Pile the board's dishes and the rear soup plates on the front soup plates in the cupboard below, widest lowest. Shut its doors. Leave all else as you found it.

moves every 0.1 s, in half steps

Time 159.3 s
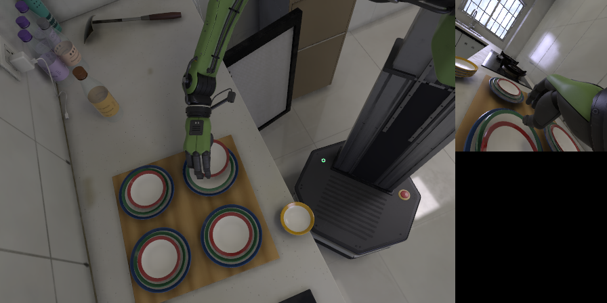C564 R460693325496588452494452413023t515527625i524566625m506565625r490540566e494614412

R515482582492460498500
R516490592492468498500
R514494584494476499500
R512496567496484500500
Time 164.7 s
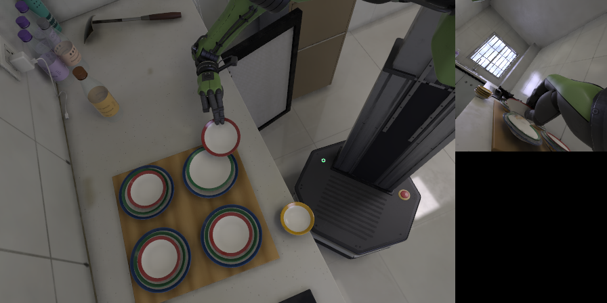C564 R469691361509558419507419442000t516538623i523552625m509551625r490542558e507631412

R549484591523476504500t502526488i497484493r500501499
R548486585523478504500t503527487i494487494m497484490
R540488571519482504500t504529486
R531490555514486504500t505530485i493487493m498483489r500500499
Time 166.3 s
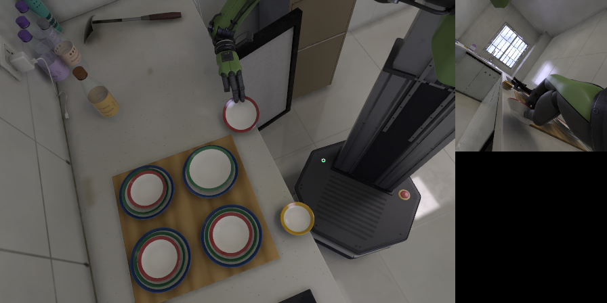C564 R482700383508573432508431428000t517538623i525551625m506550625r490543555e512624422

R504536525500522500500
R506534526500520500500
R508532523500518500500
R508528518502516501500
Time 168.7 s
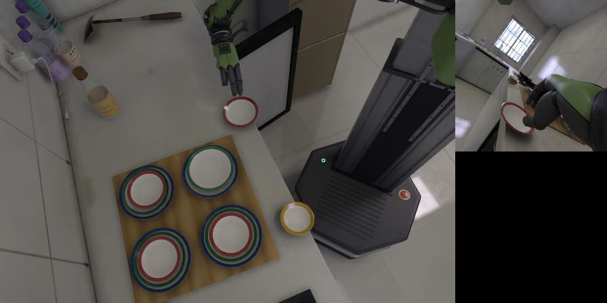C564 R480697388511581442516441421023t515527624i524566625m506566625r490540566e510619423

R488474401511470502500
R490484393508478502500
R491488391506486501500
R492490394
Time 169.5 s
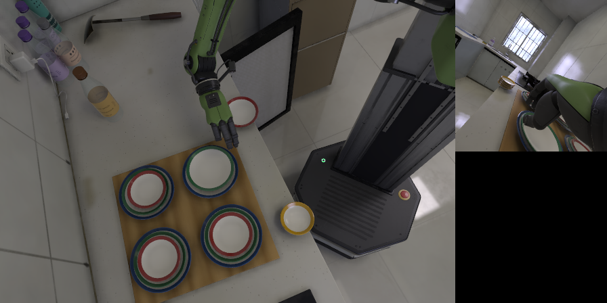C564 R477692342515585450523448418023t515528624i524566625m506566625r490540566e494608415

R492494394502526501500
R493494397502532501500
R493494399503536502500
R494496409502540501500
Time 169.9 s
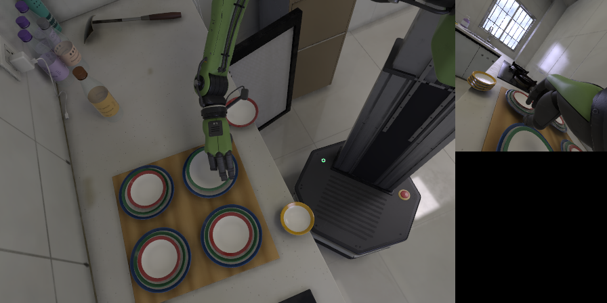C564 R475691320502587450503450413023t515528624i524566625m506566625r490540566e495613413

R496496419502544501500
R498496427502546501500
R497496434502546501500
R496496435500546500500
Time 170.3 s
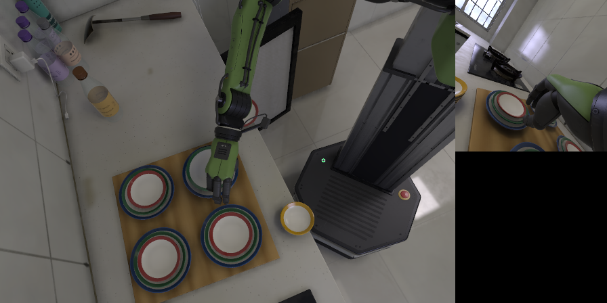C564 R473690305486587453474451417023t515528624i524566625m506566625r490540566e503627412

R496496431500546500500
R496496422502542501500
R495496412503536499500
R493494411504526498500
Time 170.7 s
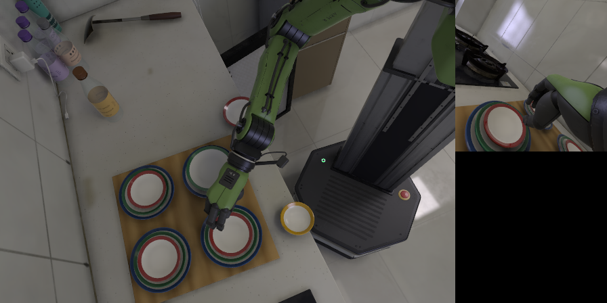C564 R472689291474588459453452426023t515528624i524566625m506566625r490540566e519650398

R493496424501516498500
R496496451501508498500
R498498480
hold
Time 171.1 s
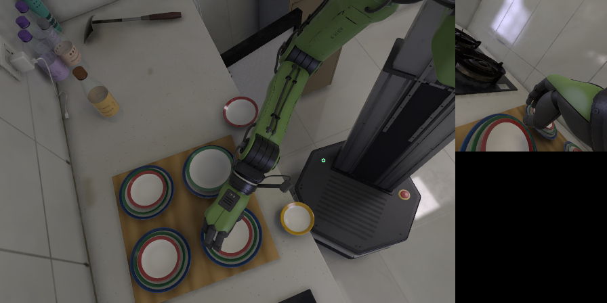C564 R472688279472588463447453429023t515528624i524566625m506566625r490540566e524658384

hold
hold
hold
hold
R499502502
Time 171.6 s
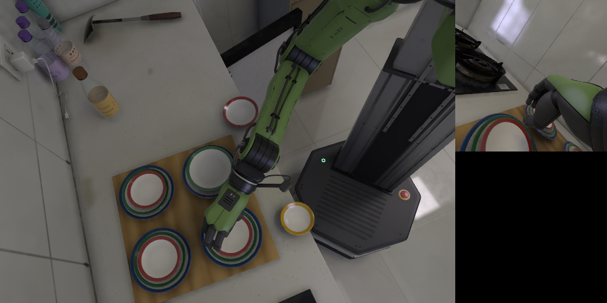C564 R471688280472588462447453429023t515528624i524566625m506566625r490540566e524658384

hold
hold
hold
R495506485
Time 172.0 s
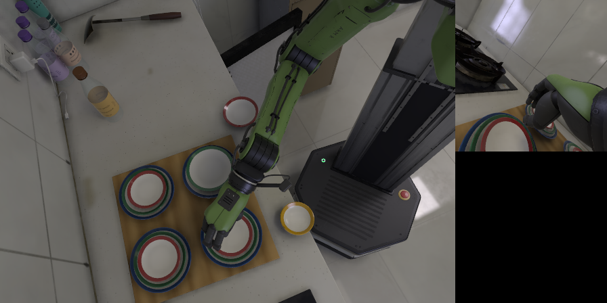C564 R471688280472588462447453429023t515528624i524566625m506566625r490540566e524658384

R488514468500502500500
R483524453500502500500
R480530447500502500500
R483532453
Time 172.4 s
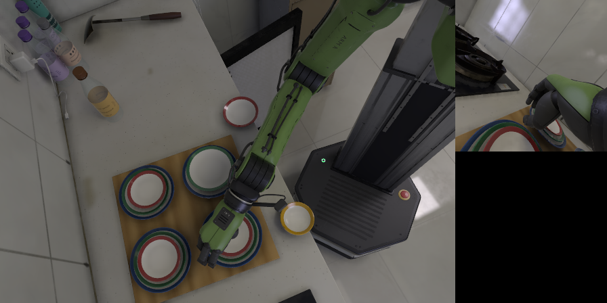C564 R468693271471588463446453430023t515528624i524566625m506566625r490540566e526662373

R487530467
R493528484
R498524496
R502516508
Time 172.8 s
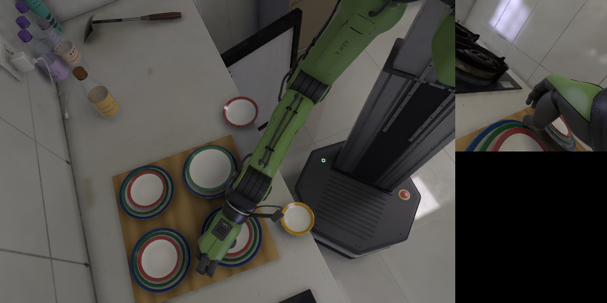C564 R466700267472588463446453430023t515528624i524566625m506566625r490540566e527663366

R507510516500498500500
R510506519
R510506519
R510508519500498500500
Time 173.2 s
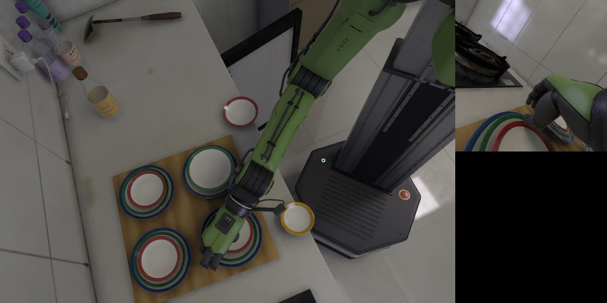C564 R468701271472588462446453430021t515530624i524566625m506566625r490540566e528663370

R509508521t500497501
R509508521
R508504518500498500500t500496501
R506486510
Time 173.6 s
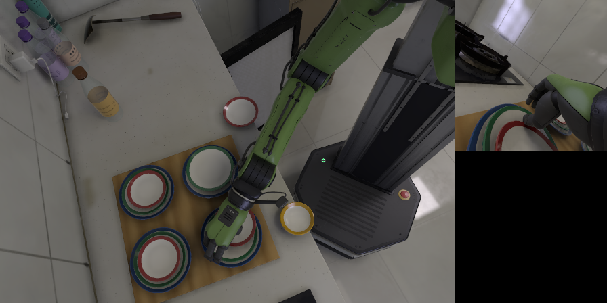C564 R470702275472588462447453429022t515529624i524566625m506566625r490540566e529662375

R503464506500500500500
R509450521499498502500
R521450544496494502500t500501500
R531460566494488503500
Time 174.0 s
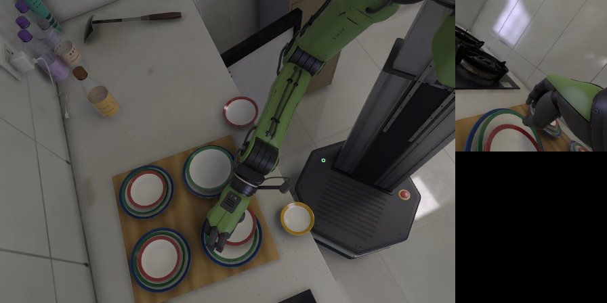C564 R473692281472587460450451429024t515527625i524566625m506566625r490540566e526659384

R535472575493480505500
R537486576493472505500
R535496571494466503500
R529500558496466502500
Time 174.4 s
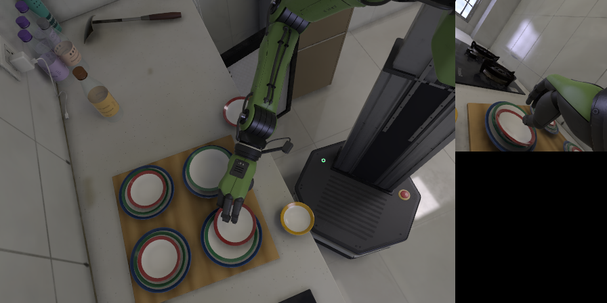C564 R480689295478585451465447423023t515528625i524566625m506566625r490540566e519645406

R522500545497472501500
R513500526498484499500
R504500509500494500500
hold
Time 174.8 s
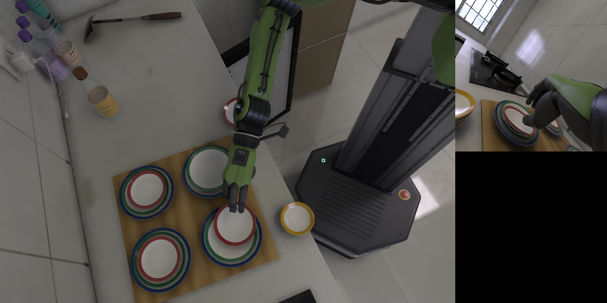C564 R483689301485584448476445420023t515528625i524566625m506566625r490540566e513637412

hold
R499512509492494502500
R498526520484488504500
R497536526479488504500
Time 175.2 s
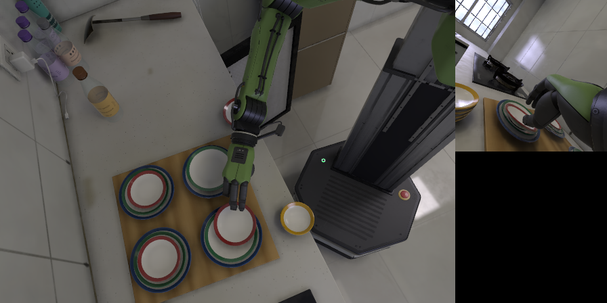C564 R483693303486579440482439423023t515528625i524566625m506566625r490540566e515637412

R496536523479494504500
R498534508484502504500
R498532492489510503500
R498528483495512501500
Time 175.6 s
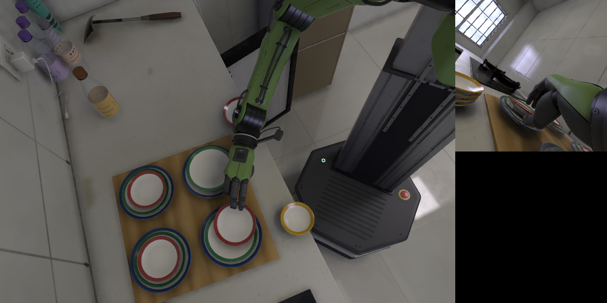C564 R482700304482572432482430431023t515528625i524566625m506566625r490540566e522645408

R498522480500512500500
R498512487
R500504496
hold
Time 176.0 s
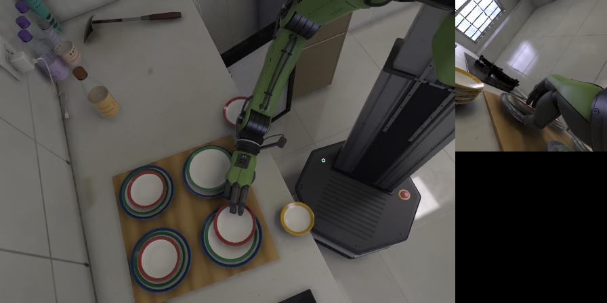C564 R482702302480572434479431431023t515527625i524566625m506566625r490540566e526649405

R498500499500500500500t500501500i500496500m500496500
Ri500495500
Ri500495500m500495500
R501500498i500494500m500495500
Ri500494500m500495500
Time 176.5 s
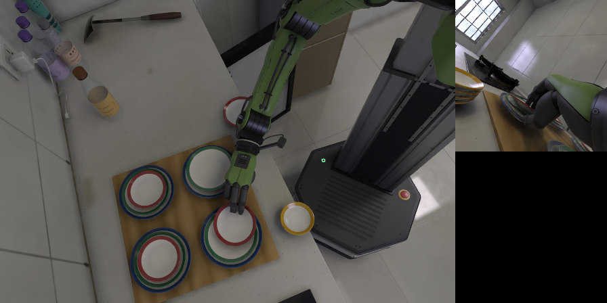C564 R481702302480572434479431431018t515528625i524560626m506561625r490540566e526649405

Ri500494500m500495500
Ri500494500m500495500
Ri500494500m500495500
Rm500495500
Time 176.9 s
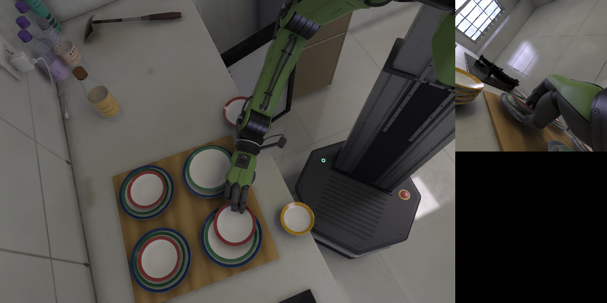C564 R482702302479572434479431431012t515528625i524554626m506555625r490540566e526649405

Rt501506499i499496499m500499500
Rt501511497i499495497m500498498r500500499
Rt501510498r500500498
Ri499497498m500499499
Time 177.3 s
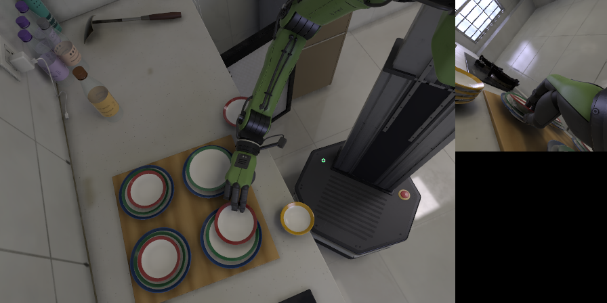C564 R482702302480572434479431431006t515530624i524550625m506552624r490540565e526649405

Rt500506499i499498500m500499500r500500498
Rt500505499i499496499m499498499
Rt500506498i499494498m499496498r500500498
Rt501508498i498493498
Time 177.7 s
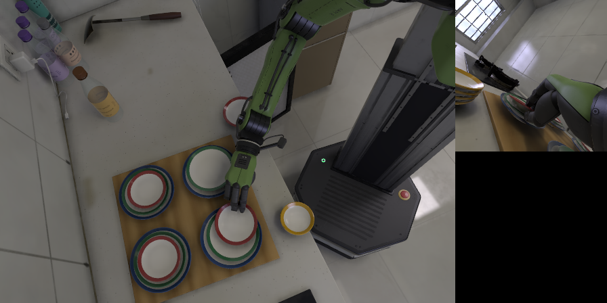C564 R482702302480572434479430431001t515535624i524550625m506551624r490540563e526649405

Rt501509498m500495499r500501499
Rt501511497i498493497m500495498r500501499
R500498500499498502500t501513496i498492497m500494498
R499480502492492502500t501515495i498491496m500494497r500500499
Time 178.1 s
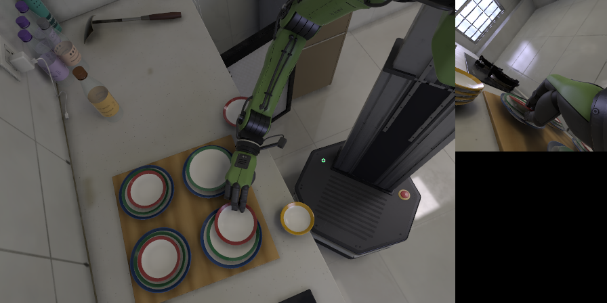C564 R482702302479572433479430432000t515535624i523549625m506550624r490541561e526649405

R499462502482484503500t501516495m499493497
R499460509475480507500t501517494i497490496r500500499
R498466520473480507500t502518494m499491496
R498474540475478504500
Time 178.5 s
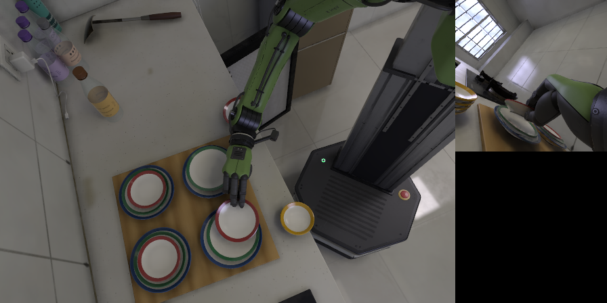C564 R482695303485561422489421440000t515535624i524549625m506551625r490541560e521646406

R498480559483476502500t503520493i497489495m499490494r500500499
R497486581496474500500t503521492
R495486596504470500500t503523491m499489493
R496486604509470501500
